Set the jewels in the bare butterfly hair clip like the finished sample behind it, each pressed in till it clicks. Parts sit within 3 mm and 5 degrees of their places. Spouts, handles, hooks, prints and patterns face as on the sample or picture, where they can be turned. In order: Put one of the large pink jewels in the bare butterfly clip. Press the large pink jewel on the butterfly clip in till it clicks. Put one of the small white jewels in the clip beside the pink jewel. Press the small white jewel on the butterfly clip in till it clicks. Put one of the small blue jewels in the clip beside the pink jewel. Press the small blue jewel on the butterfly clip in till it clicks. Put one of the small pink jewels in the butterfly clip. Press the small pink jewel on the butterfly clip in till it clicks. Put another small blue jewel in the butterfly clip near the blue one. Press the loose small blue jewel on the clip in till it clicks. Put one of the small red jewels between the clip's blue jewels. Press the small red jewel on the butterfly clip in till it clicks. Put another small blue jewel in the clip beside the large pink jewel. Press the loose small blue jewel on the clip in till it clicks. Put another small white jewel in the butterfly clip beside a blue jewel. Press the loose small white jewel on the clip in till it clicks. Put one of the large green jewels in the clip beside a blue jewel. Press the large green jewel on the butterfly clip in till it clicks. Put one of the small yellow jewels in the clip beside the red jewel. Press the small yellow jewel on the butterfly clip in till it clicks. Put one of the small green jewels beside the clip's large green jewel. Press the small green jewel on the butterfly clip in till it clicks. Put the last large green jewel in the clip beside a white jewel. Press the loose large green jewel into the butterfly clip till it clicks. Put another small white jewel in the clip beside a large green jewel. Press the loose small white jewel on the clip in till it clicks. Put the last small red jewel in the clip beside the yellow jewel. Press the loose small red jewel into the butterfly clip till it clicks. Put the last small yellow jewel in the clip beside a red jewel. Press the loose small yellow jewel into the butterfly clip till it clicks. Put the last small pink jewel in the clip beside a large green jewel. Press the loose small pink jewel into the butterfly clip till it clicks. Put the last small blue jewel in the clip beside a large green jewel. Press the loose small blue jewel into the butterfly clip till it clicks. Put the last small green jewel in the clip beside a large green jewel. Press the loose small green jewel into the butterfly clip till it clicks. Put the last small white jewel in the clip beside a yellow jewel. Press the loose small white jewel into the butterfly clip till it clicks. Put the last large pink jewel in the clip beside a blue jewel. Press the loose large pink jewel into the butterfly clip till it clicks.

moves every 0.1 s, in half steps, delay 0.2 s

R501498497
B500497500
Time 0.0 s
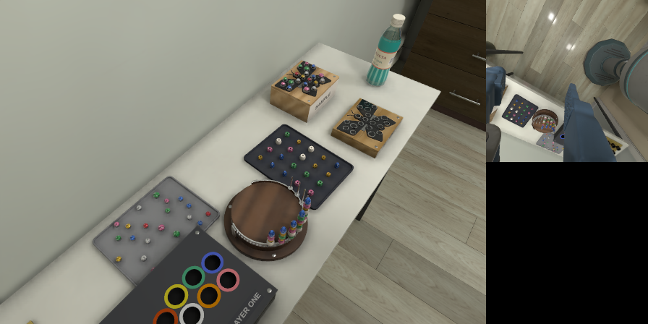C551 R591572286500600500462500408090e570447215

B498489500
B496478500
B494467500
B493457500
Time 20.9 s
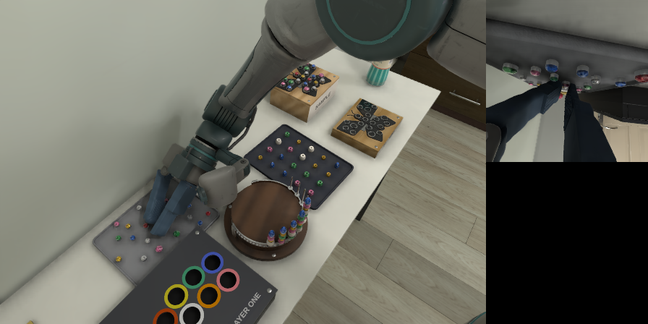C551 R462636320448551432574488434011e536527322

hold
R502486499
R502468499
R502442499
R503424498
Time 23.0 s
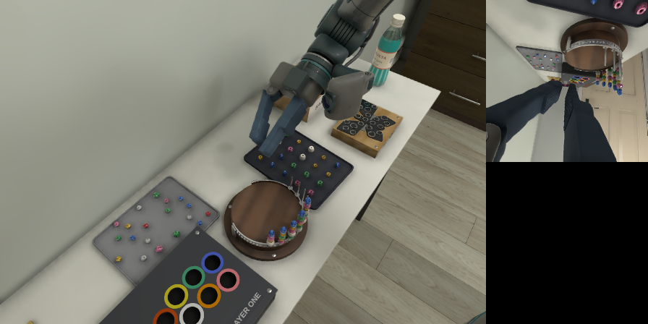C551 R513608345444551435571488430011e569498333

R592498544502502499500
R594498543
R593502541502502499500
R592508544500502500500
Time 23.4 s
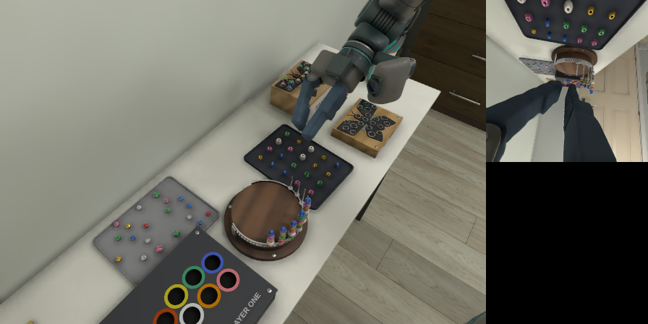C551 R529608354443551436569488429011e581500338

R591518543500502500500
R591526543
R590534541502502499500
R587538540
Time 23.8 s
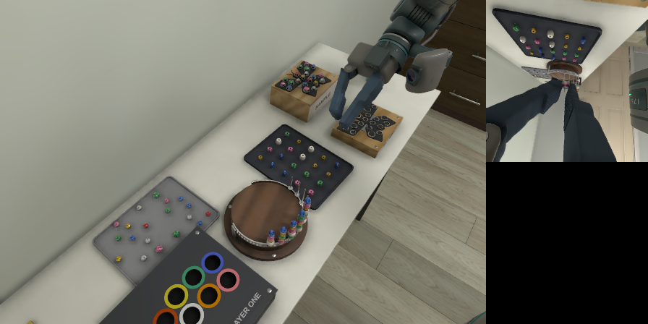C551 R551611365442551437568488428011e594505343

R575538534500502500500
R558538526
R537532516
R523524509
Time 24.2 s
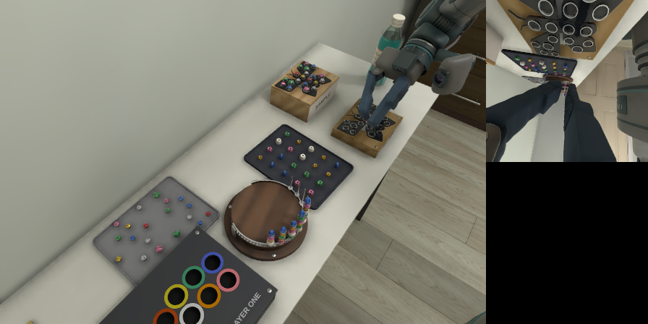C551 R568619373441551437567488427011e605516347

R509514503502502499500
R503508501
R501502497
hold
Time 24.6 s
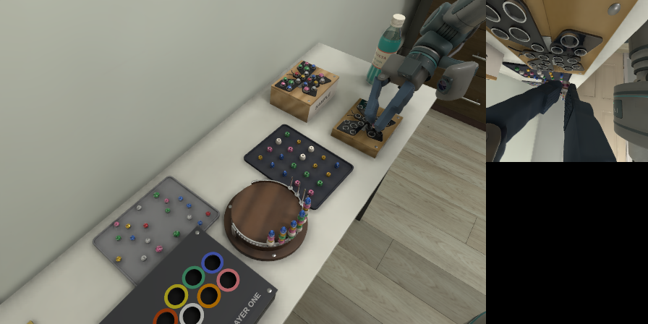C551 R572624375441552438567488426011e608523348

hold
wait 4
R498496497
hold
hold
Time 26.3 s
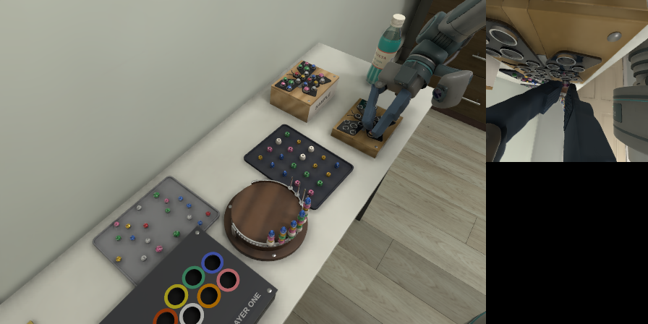C551 R572629375442552437567487427011e608527349

hold
hold
R501496497500500500504
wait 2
R501498497
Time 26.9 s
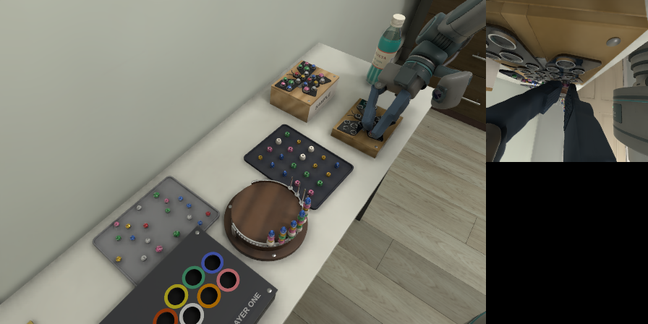C551 R572629375442552437567487427011e608528349

hold
hold
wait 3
R502486499506500506500
R501478502512500511500
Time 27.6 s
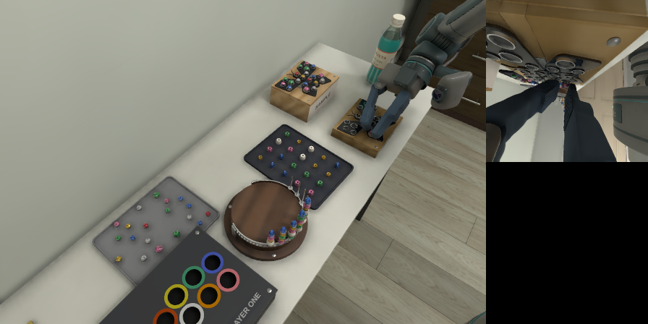C551 R572629375442552437567487427015e608528349

R499478510515500512500
R495488518512500511500
R496496515507500507500
R499502506
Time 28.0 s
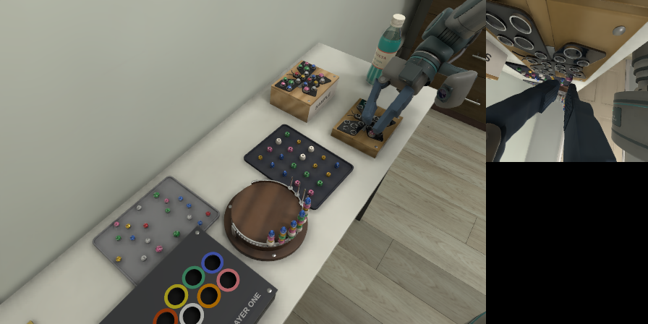C551 R572626376439552441568496427015e609524348

R501506497
R499510496
R498514494
R497520492
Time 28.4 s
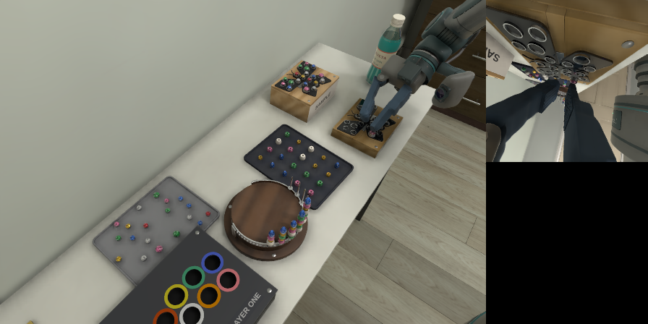C551 R571627378437552442568500426015e610525348

hold
R497520492
hold
hold
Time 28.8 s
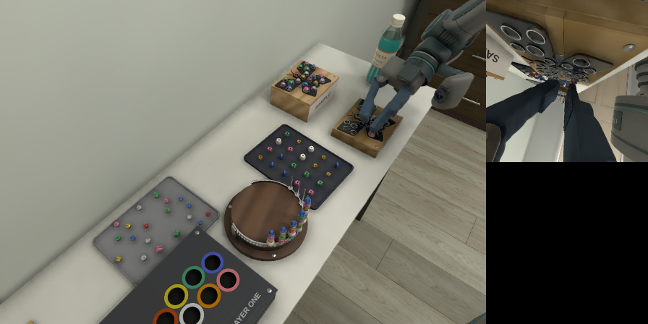C551 R571627378437551442568501426015e610527348

R499504496502500499495
R502490496
R503478498
R499468496
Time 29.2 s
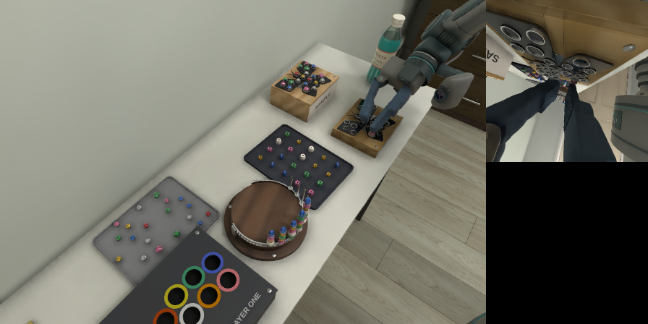C551 R571627378437551442568500426015e610527348

R488468489
R472474483499498498500
R448484470498494497500
R426492458497492495500
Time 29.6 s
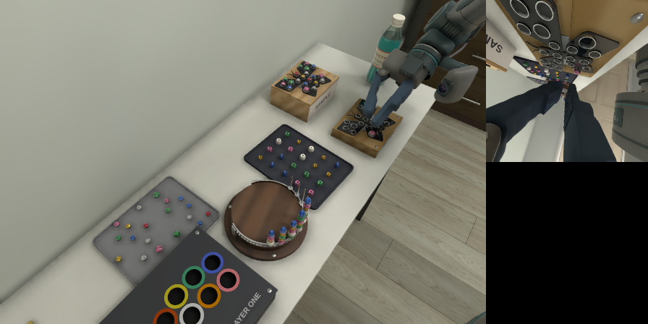C551 R570622377437552442568501426009e609521348

R412498451495492496500
R409496450496492498500
R410498447496492498500
R410496447495492496500
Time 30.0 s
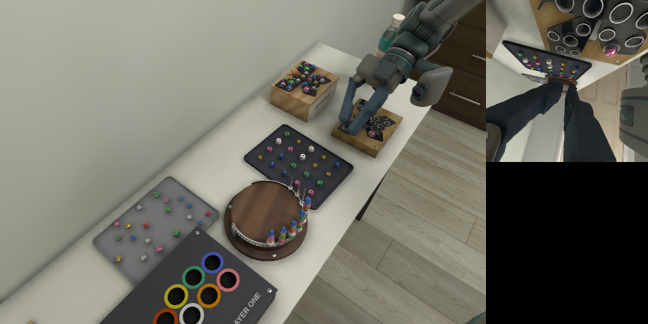C551 R554621369442552438571496430009e599516346

R410496447497492495500
R408496449498490497500
R407496447496492498500
R408498449495492496500
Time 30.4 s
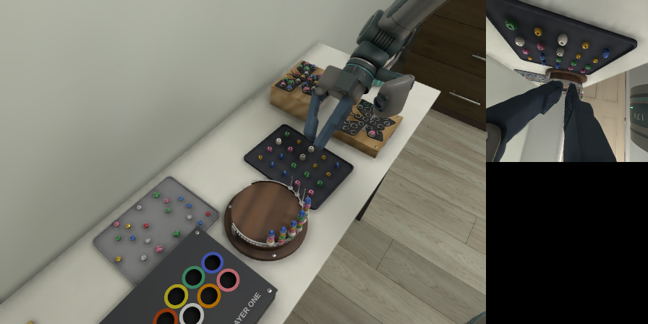C551 R537621359447552433575493434009e585513344

R410496447497492495500
R408498449497492495500
R408498449498492497500
R408500449496492498500
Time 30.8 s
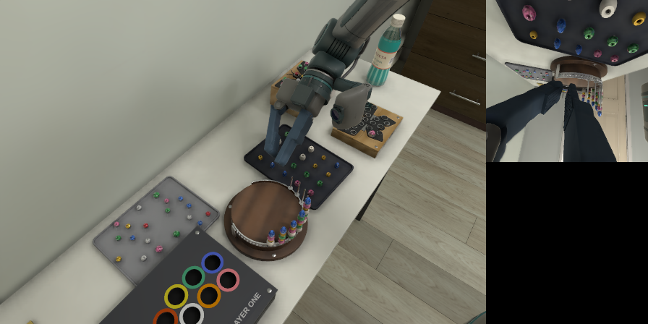C551 R516621347454552428579488440009e570513340

R410504447498492497500
R410514447497492495500
R411522449497492495500
R416528450496494498500
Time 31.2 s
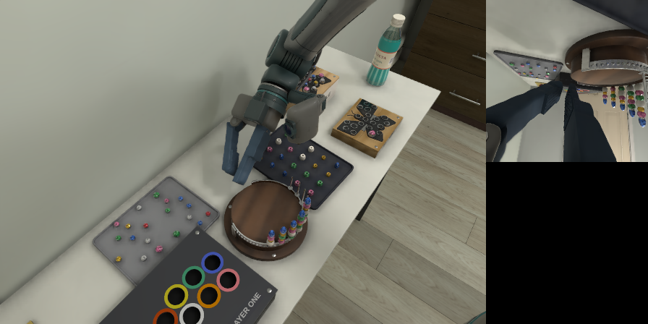C551 R496622337460552424582484446009e556516334

R429526458499496498500
R446522469499496498500
R465514480
R482508488
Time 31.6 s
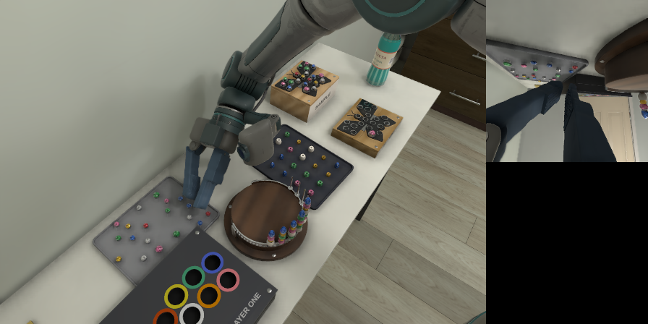C551 R481628328465551421584481450009e544525328

R494500494
R501500497500500500500
hold
hold
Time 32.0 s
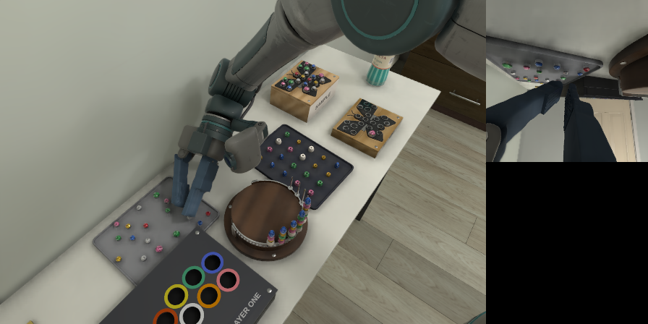C551 R476630326467551421585480451009e540529326

R498506494
R494514492500502500500
R494518492
R497514495
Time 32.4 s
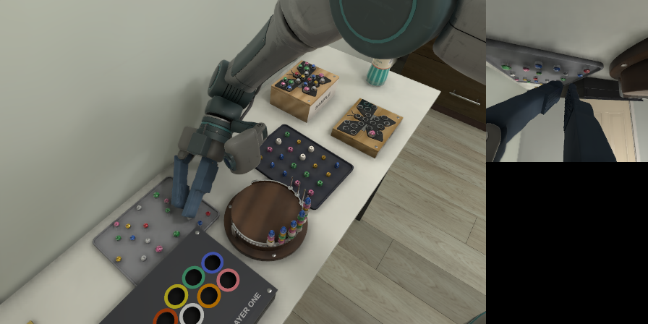C551 R476631326467551421585480452009e540530326

R501510497
R501508497
hold
R499500498
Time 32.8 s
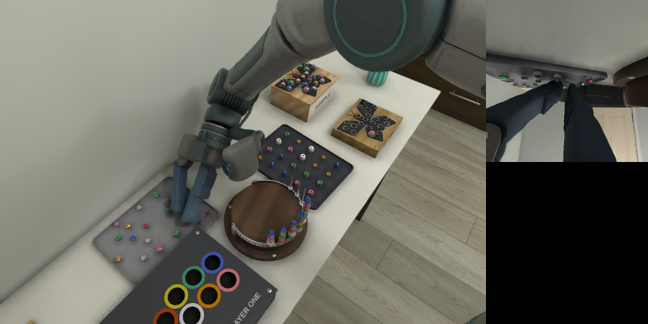C551 R475635325466551421585479451009e540533326

R499500498
hold
hold
R499500498
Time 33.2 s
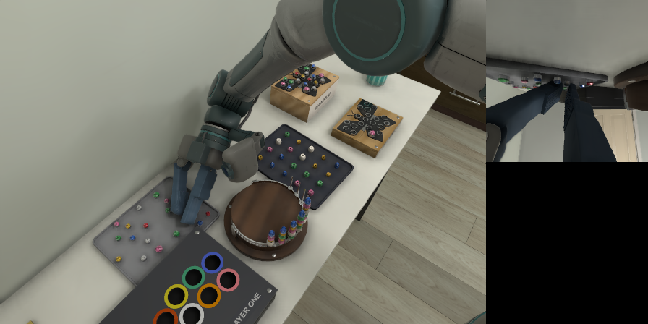C551 R475635325466551421585479451009e539534326

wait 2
R501500497501500502503
R501500497501500502503
R501500497501500502503
R501500497502500499497
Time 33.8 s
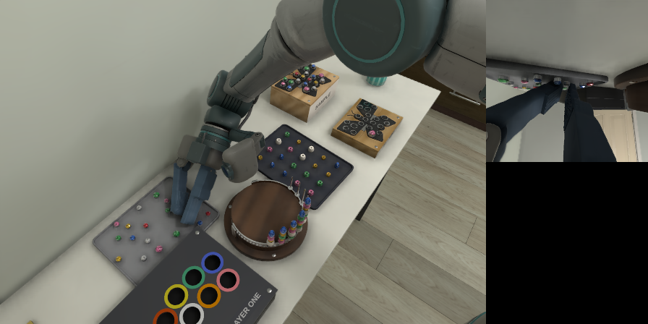C551 R475636325466551421585480451009e539534326

hold
R501500497500500500496
hold
hold
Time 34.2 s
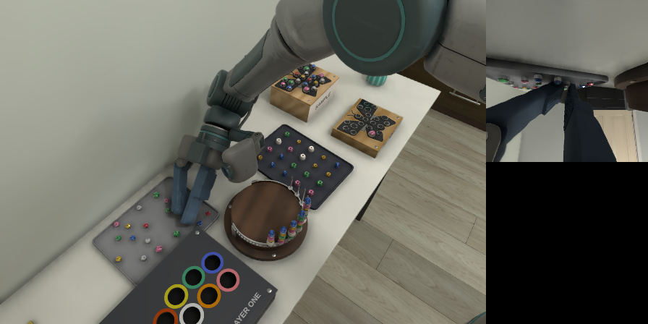C551 R475636325466551421585480451007e539534326

R501500497
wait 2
R501494497
R501488497
R502478499
R503474501
